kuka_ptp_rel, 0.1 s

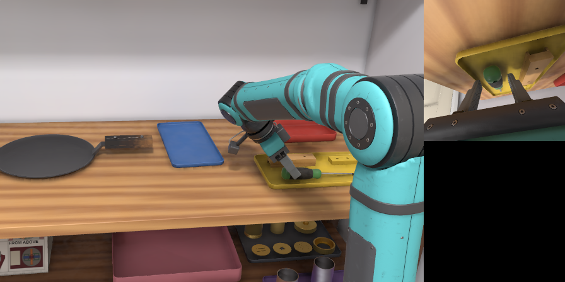R joints -23 2 111 -40 78 111, 638 87 37, 15 -62 -77, 97 23 0, 53. Camera -545 247 636, 91 3 -42, 6 -100 6

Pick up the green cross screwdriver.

PTP_REL {A1 0.03, A2 0.00, A3 0.14, A4 -0.03, A5 -0.13, A6 0.08}
